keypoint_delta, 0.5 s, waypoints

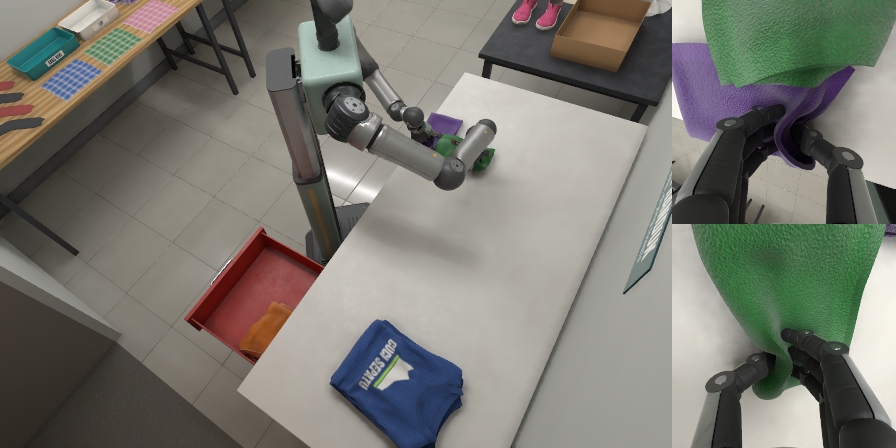R 360 1439 1154, 11 96 28, 45 -29 84, 10, tips 0 -17 144, 23 6 146, 0 11 146, -23 7 146. L 181 1440 1276, 24 94 26, -52 35 -78, 13, tips 0 18 144, 23 -8 146, 0 -12 146, -23 -8 146. Base. Camera 2266, -12 84 53, 99 14 0

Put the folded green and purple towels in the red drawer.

R501479501501498505494505489t500520490i500488495m500487495r500489495 L499478506508496501495506481t500478490i500511495m500512495r500511495 B500500500
